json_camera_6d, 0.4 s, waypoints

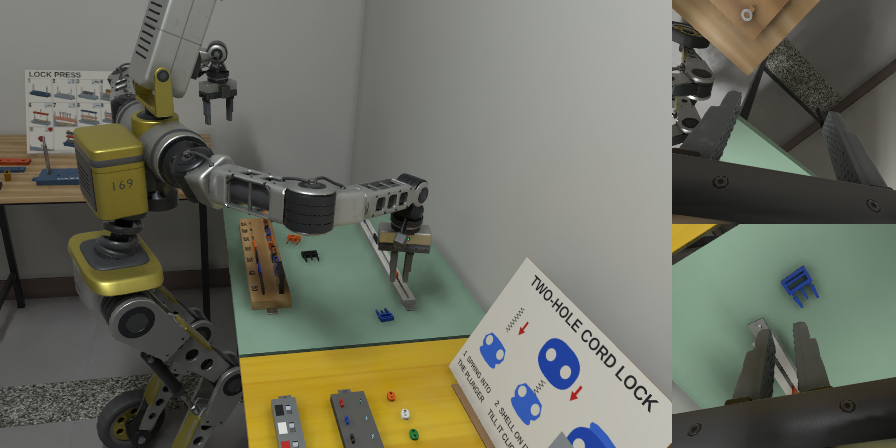R 142 116 1306, -7 89 44, -100 -7 -2, 17. L -374 -336 1856, -7 89 45, 71 -27 65, 70. Base. Camera 790, 7 -89 -45
{"right": {"position": [0.142, 0.116, 1.306], "rotation": [-0.013, 0.444, -0.896, -0.998, -0.066, -0.018], "gripper": 0.017}, "left": {"position": [-0.374, -0.336, 1.856], "rotation": [-0.702, -0.362, 0.613, 0.709, -0.274, 0.650], "gripper": 0.070}, "base": [0.000, 0.000, 0.000]}

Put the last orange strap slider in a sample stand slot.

{"right": {"position": [0.142, 0.116, 1.306], "rotation": [-0.013, 0.446, -0.895, -0.998, -0.065, -0.017], "gripper": 0.017}, "left": {"position": [-0.374, -0.336, 1.857], "rotation": [-0.702, -0.364, 0.612, 0.709, -0.273, 0.651], "gripper": 0.070}, "base": [0.000, 0.000, 0.158]}
